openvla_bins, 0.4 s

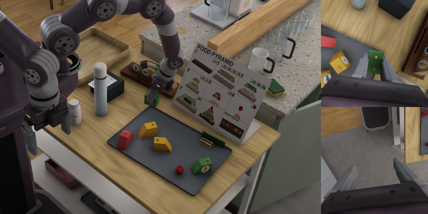R -280 79 1167, -7 75 66, 67 -45 59, 94. L -33 -44 1832, -38 60 70, 37 -59 71, 33. Base. Camera 1284, 7 -75 -66

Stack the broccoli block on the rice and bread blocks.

128 128 128 128 128 128 255 112 99 130 135 57 63 72 128 128 128
